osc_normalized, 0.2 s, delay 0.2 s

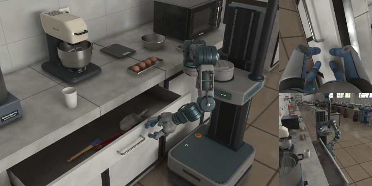R 561 -87 73, 23 -73 -65, -84 -49 25, 45, tips 0 -34 157, 29 0 156, 0 30 156, -33 0 158. Camera 1491 688 1024, -63 -58 -52, -68 74 0

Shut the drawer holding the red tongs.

[-0.007, -0.300, 0.000, 0.000, 0.000, -0.006, 0.38, 0.000, 0.000, 0.000, 0.019, 0.000, 0.002, 0.000, 0.012, 0.007, 0.000, 0.000, 0.000]
